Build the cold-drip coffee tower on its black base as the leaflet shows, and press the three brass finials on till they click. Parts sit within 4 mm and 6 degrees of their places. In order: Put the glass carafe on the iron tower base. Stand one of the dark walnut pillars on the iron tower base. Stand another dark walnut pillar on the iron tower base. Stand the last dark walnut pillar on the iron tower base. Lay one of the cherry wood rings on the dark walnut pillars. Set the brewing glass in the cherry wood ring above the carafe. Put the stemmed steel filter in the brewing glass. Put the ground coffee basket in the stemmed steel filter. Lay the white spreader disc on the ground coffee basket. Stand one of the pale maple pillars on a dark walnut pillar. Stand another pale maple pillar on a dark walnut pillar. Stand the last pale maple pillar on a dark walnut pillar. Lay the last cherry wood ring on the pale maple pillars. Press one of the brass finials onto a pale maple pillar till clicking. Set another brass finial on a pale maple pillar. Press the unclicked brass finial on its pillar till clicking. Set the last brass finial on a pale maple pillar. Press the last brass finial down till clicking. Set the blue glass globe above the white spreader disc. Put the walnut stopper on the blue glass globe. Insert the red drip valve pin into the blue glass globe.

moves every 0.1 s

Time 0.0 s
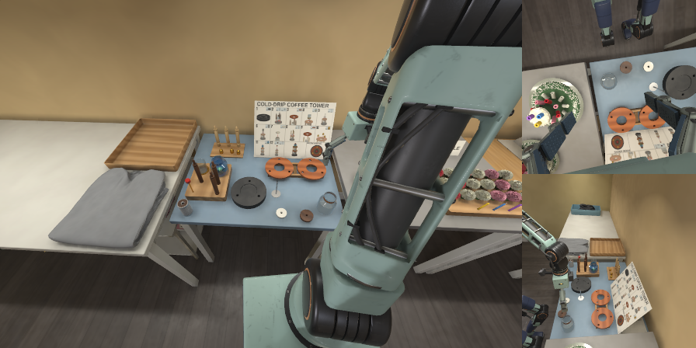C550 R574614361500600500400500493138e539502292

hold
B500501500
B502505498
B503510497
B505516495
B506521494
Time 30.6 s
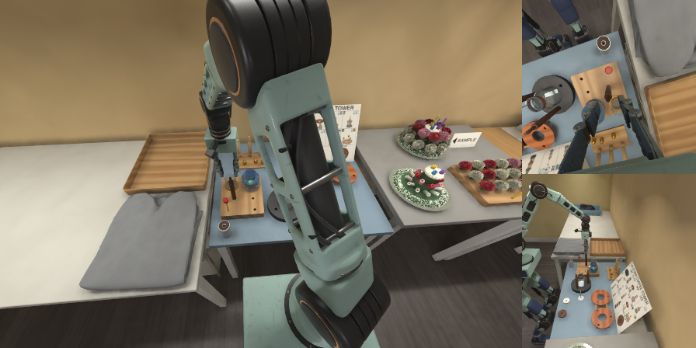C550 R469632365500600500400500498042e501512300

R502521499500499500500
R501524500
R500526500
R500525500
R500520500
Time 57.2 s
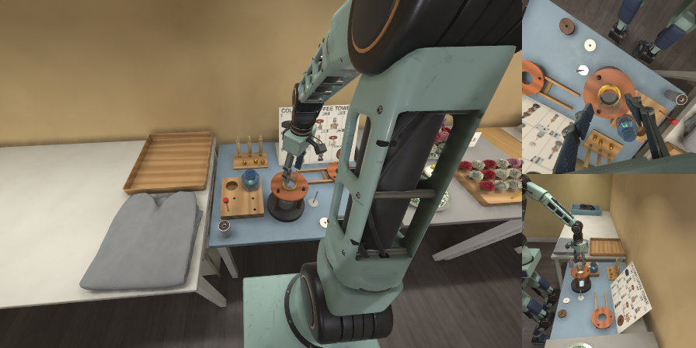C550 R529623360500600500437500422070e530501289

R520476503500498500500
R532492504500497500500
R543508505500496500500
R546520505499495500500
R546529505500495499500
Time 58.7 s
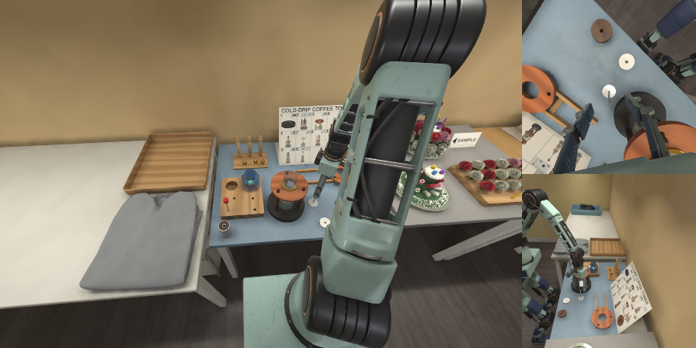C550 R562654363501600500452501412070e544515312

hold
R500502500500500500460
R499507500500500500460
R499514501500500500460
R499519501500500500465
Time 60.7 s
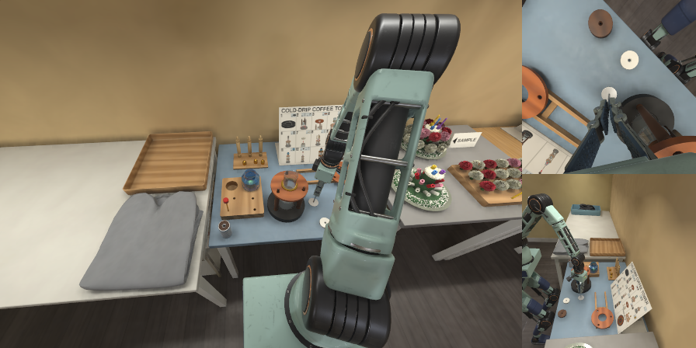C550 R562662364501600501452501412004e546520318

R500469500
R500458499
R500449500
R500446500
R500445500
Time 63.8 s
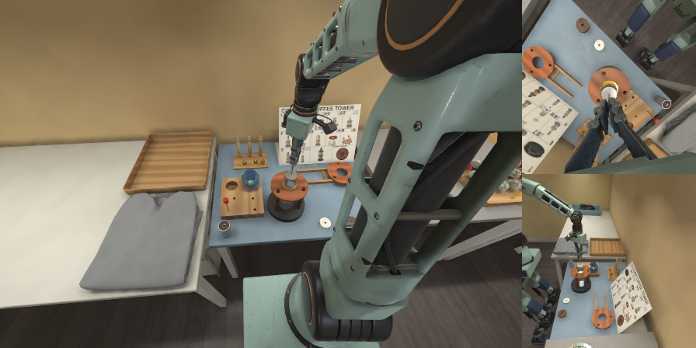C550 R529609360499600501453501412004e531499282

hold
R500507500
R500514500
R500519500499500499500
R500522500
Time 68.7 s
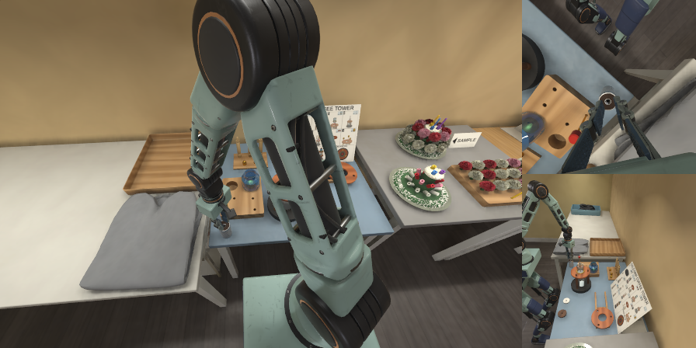C550 R464658326500600500452500412029e499512299

R500500500500500500539
hold
hold
hold
hold
R500504501
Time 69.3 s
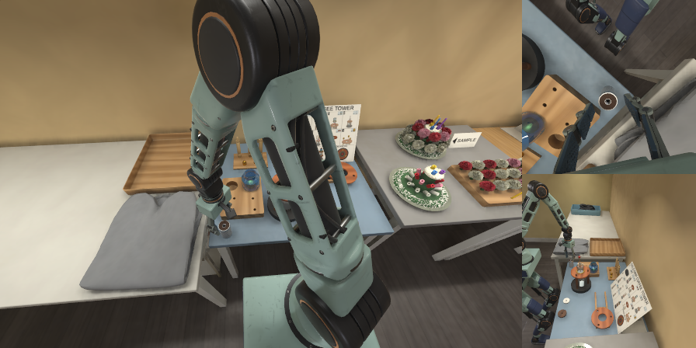C550 R464658326500600500452500412067e499512299

R500511502
R500515503
R500514502
R500510500
R500505500
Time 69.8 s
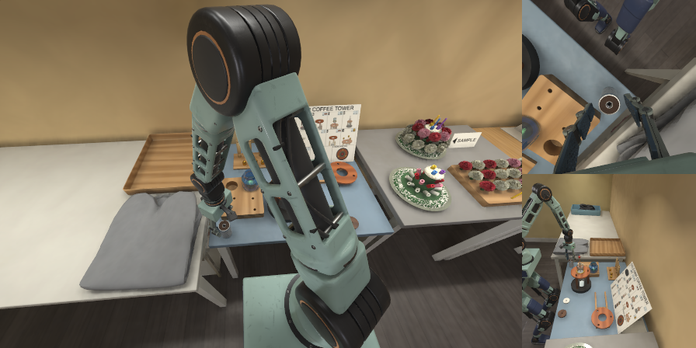C550 R464664327500600500452500412068e495516302

R500501500
hold
hold
R500500500500500500472
hold
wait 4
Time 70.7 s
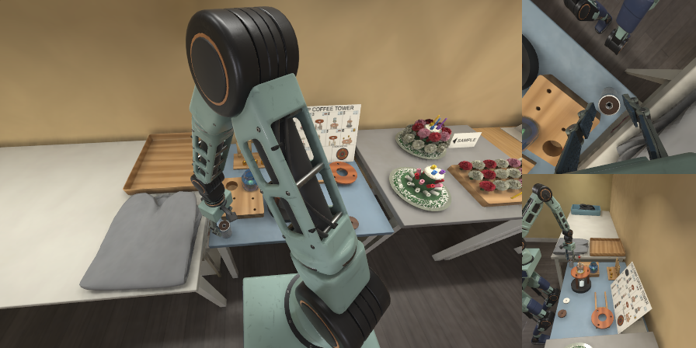C550 R464665327500600500452500412061e495516303

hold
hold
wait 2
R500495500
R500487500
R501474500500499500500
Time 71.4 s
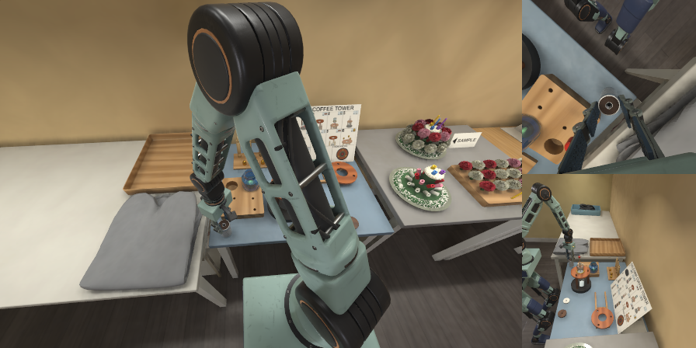C550 R464662327500600501452500412043e497515301

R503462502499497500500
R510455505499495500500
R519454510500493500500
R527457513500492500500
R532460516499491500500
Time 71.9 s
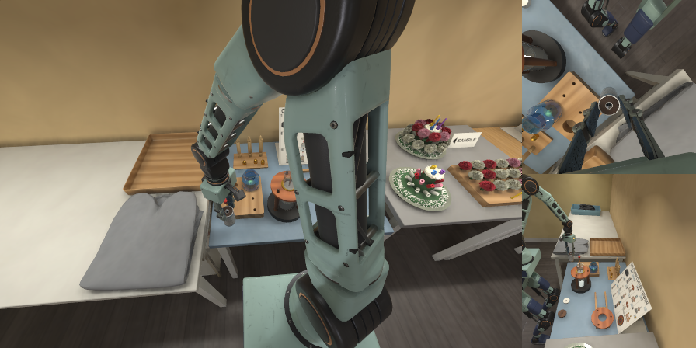C550 R472640331499600501461500408043e513503290

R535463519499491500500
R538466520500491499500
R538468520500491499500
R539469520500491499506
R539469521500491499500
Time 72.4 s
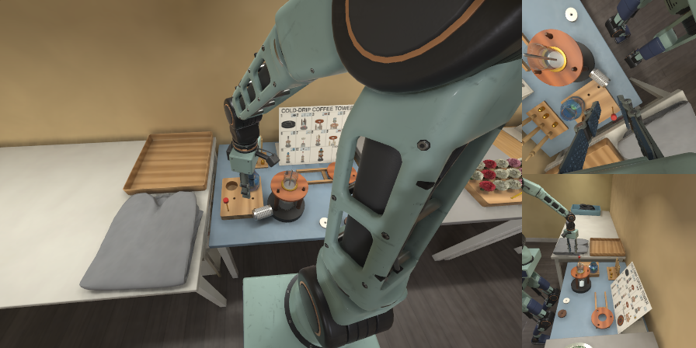C550 R492621341499600500477500403040e525498279

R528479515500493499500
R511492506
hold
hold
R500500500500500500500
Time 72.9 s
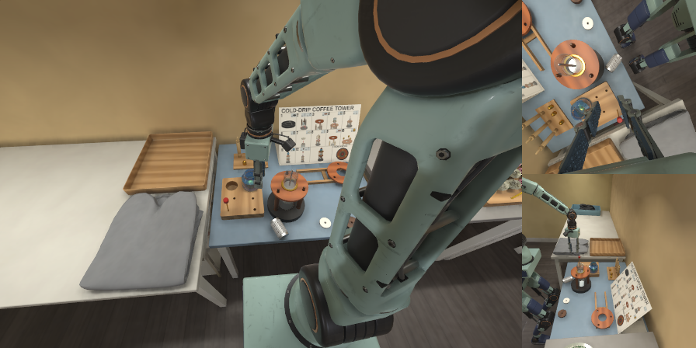C550 R499615345500600500483500401040e527498277

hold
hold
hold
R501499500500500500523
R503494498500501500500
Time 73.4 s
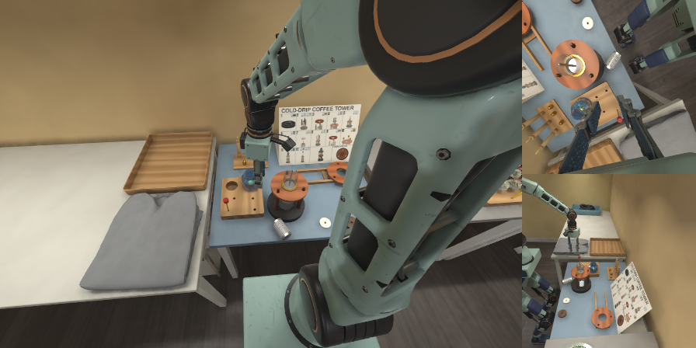C550 R499615345500600500483500401040e527498277

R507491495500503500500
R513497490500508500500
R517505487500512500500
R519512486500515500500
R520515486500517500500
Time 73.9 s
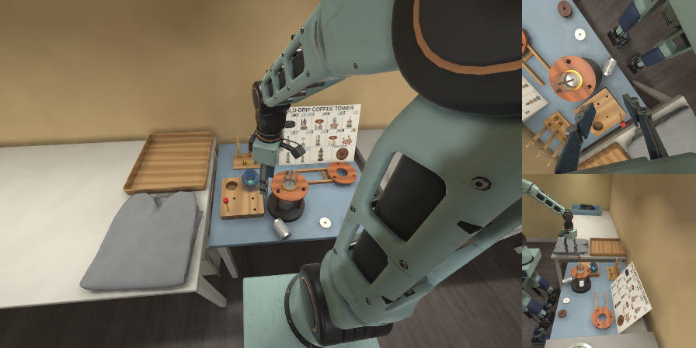C550 R506616340500600500467500406063e529496270

R520518485500518500500
R519518486500518500500
R518519487500518500500
R517520488500518500500
R515522489500518499500
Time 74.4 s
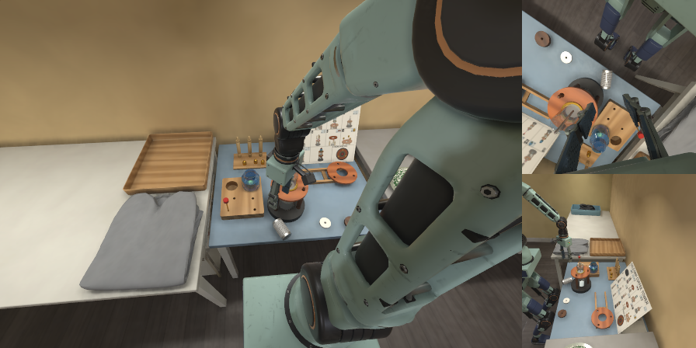C550 R516625333499600500440500420063e530496269

R514524490500517499500
R511526492500517500500
R509529493500517500500
R507536495500515500500
R504544497500510500500
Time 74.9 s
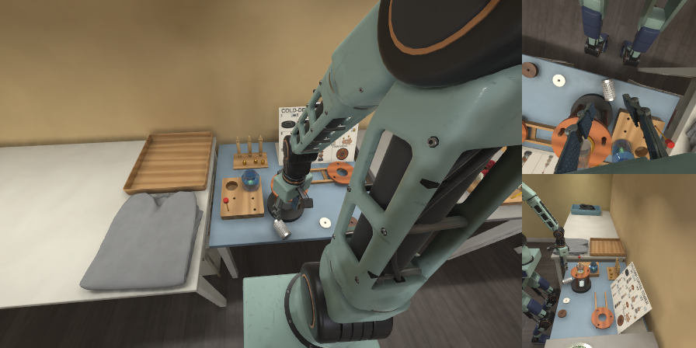C550 R522639328499600500418500443063e530498280

R502548499500505499500
R500546500
R500535500501500500500
R500525500
R500513500
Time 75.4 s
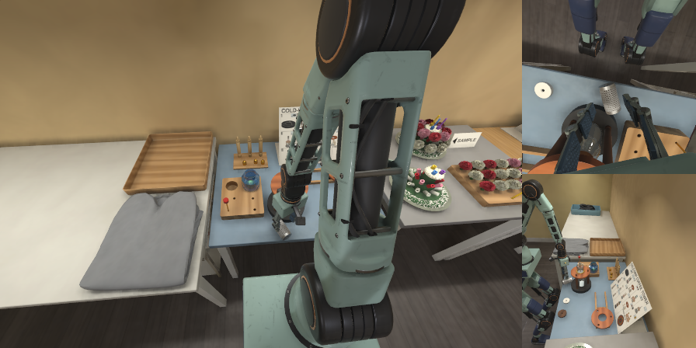C550 R523662328500600500414500449063e527508304

hold
hold
hold
R500506499
R500513499
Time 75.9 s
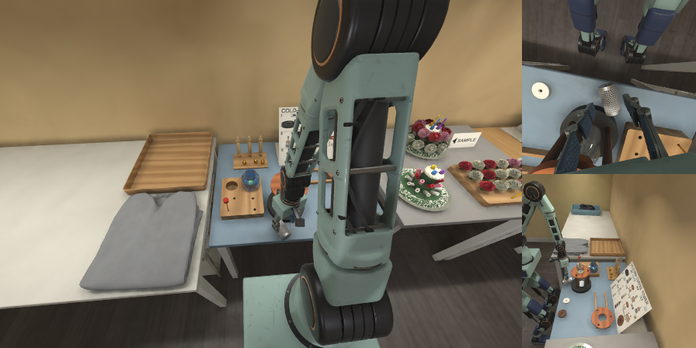C550 R523665328500600501414500449063e526510307

R500518500
R500520500
R500521499
R500520500
R500516500
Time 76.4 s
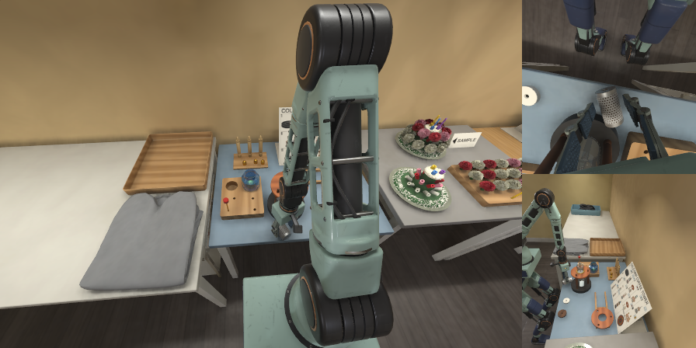C550 R523674327500600501414500449063e524518318

R500512500
R500506500
hold
hold
R500500499499500500476
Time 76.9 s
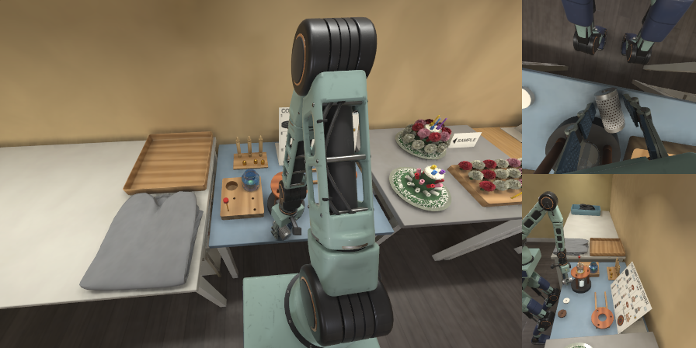C550 R523679328500600501414500449063e524521321

hold
hold
hold
hold
hold
R500499500500499500495
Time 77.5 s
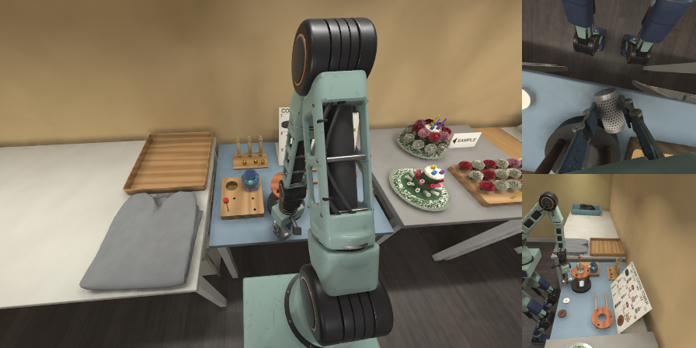C550 R523679327500600500414500449043e524521321

R498496499500496500500
R496492498500493500500
R495492498500488499500
R495495500500484500500
R495497501500482500500
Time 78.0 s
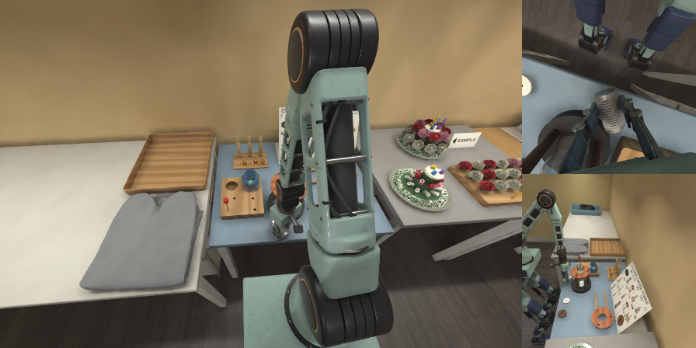C550 R521676327500600500424500435043e522519318

R495498502500482500500
R495498502501483500500
R495499502500483500500
R495499501500482500500
R495499502500482500500
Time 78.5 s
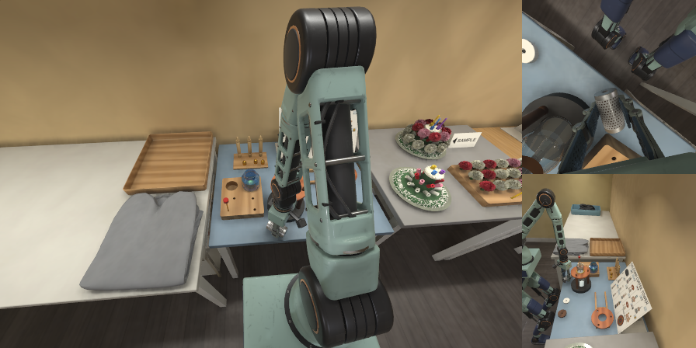C550 R518675328500600500450500414043e520518317

R495499502500483500500
R494500502500483500500
R494500502500483500500
R495500503500482500500
R495500503500482500500
